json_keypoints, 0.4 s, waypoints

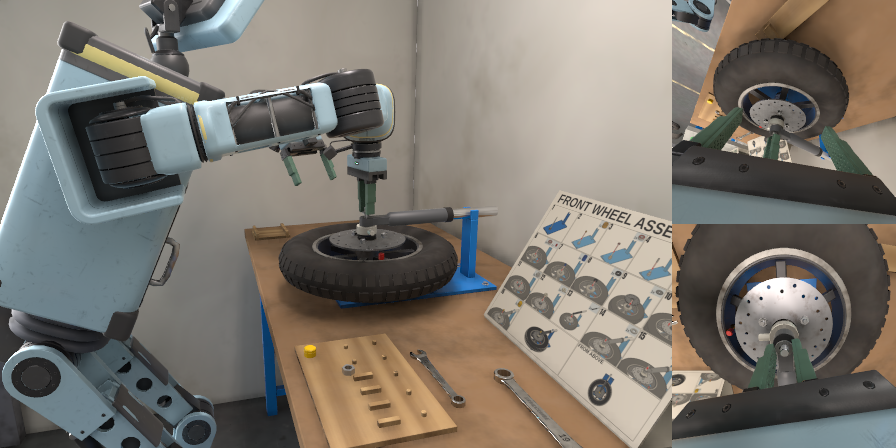R 513 59 206, 1 1 -100, -15 99 1, 23. L 427 218 260, 24 -44 -86, 88 48 0, 110. Base. Camera 158 -994 449, 25 94 -25, 97 -26 -2
{"right": {"points": [512.1, 58.1, 325.7, 516.6, 37.9, 205.5, 510.2, 80.6, 205.9]}, "left": {"points": [397.6, 271.6, 363.1, 483.8, 249.7, 259.6, 370.0, 186.9, 259.7]}, "base": [0.0, 0.0, 0.000]}

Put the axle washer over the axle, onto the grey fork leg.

{"right": {"points": [512.1, 58.3, 315.7, 516.5, 39.6, 195.5, 510.6, 79.1, 195.8]}, "base": [-0.1, -0.1, 0.000]}
